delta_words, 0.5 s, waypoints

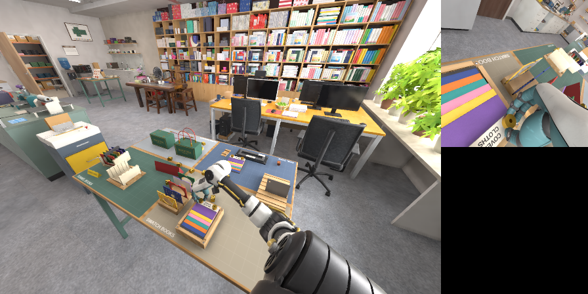R -100 635 494, 0 100 0, -100 0 5, 15, tips 13 31 124, 24 62 125, 6 58 125, -10 40 60, -21 40 55. Base. Head -46 32. Camera 712, 0 54 84, 100 0 0

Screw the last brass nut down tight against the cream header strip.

R near 2 cw 60 close 15t504510497i499494498m500494497r500501496l500502497 B500500500 E501500
